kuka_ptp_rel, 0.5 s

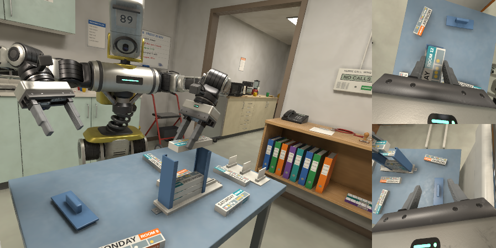R joints 120 89 -109 130 -94 55 16, 431 -279 1067, 62 33 -72, 47 -88 0, 66. L joints 95 24 -88 75 -71 69 -31, 538 8 1039, 7 -50 -86, -99 -15 0, 41. Torso joints 417. Base. Camera 989 -334 1232, -77 59 -24, 57 81 13

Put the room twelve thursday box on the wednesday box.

R: PTP_REL {A1 -0.01, A2 -0.05, A3 -0.01, A4 -0.02, A5 -0.02, A6 -0.01, A7 0.04}
L: PTP_REL {A1 -1.00, A2 0.21, A3 -0.31, A4 -0.11, A5 -0.44, A6 -0.76, A7 -0.66}
L: GRIP(33.9)
